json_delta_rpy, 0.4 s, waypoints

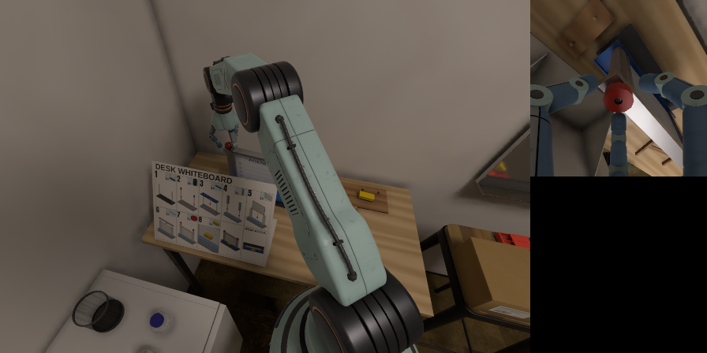R 619 -181 229, 0 0 -100, -62 -78 0, 48, tips 0 -32 146, 28 16 146, -28 16 147. Base. Camera 28 158 805, 50 -44 -75, -66 -75 0

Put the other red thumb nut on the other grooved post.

{"arm": {"position": {"x": -19.8, "y": -22.5, "z": 40.0}, "rotation": {"roll": 0.0, "pitch": -0.2, "yaw": 0.0}, "thumb": {"thumb_x": 0.0, "thumb_y": -0.4, "thumb_z": 0.1}, "index": {"index_x": -0.1, "index_y": -0.2, "index_z": 0.0}, "middle": {"middle_x": 0.1, "middle_y": -0.2, "middle_z": 0.1}}, "base": {"forward": -0.4, "left": -0.1, "turn_left": 0.0}}
